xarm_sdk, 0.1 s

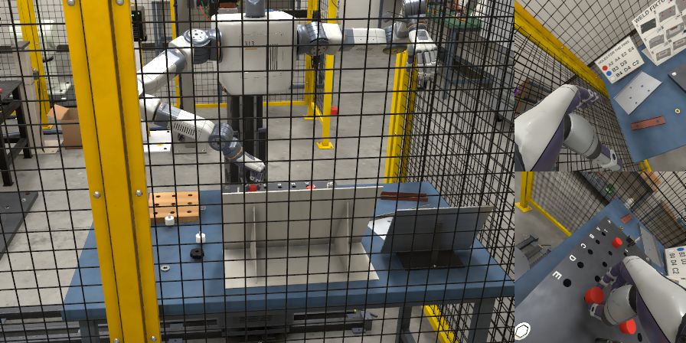R 389 -109 66, 1 1 -100, 11 99 1, 11, tips 16 28 124, 16 64 125, 6 45 63, -10 43 56, -22 41 51. L 424 446 427, 0 0 -100, -99 13 0, 96, tips 15 12 123, 21 -106 124, 4 -106 125, -13 -107 122, -28 -104 102. Base. Camera 2035 -586 910, -87 26 -42, 29 96 0
right.set_servo_cartesian([389.2, -109.4, 66.3, 179.5, 0.5, 173.4])
right.set_gripper_position(101)
right.move_thumb(15.9, 28.2, 124.0)
right.move_index(16.1, 64.2, 125.4)
right.move_middle(6.3, 45.0, 62.7)
right.move_ring(-10.4, 42.9, 55.7)
right.move_little(-21.9, 41.4, 50.7)
left.set_servo_cartesian([423.9, 446.0, 427.2, -179.8, -0.2, -97.4])
left.set_gripper_position(850)
left.move_thumb(15.0, 12.0, 123.1)
left.move_index(21.1, -105.7, 124.2)
left.move_middle(4.0, -106.2, 125.3)
left.move_ring(-12.6, -106.9, 121.5)
left.move_little(-28.1, -104.4, 102.2)
base.move(0.0, 0.0, 0.0)

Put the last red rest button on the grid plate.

right.set_servo_cartesian([389.0, -109.7, 56.5, 179.6, 0.5, 173.4])
right.set_gripper_position(0)
right.move_thumb(18.8, 50.7, 116.1)
right.move_index(18.1, 42.8, 118.1)
right.move_ring(-10.7, 43.2, 55.3)
right.move_little(-21.4, 41.4, 50.8)
left.set_servo_cartesian([423.9, 446.1, 427.2, -179.8, -0.2, -97.4])
base.move(0.0, -0.1, 0.0)
